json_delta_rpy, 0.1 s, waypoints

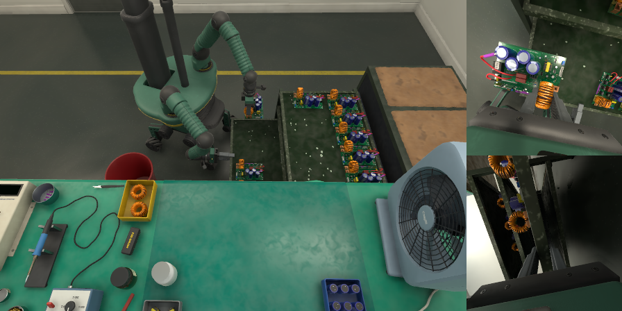R 423 -219 -8, 94 34 -10, -10 -4 -99, 26. L 443 6 201, -1 0 -100, 34 -94 -1, 31. Base. Camera 763 -1012 1418, -20 48 -85, 93 36 -2

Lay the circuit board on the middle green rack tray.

{"right": {"position": {"x": -7.6, "y": -3.1, "z": -2.0}, "rotation": {"roll": -0.3, "pitch": 1.5, "yaw": 0.1}, "grip": 0.00}, "left": {"position": {"x": 8.7, "y": -40.5, "z": -19.0}, "rotation": {"roll": 0.0, "pitch": -0.5, "yaw": 0.0}, "grip": 0.00}, "base": {"forward": 0.0, "left": 0.2, "turn_left": 0.0}}
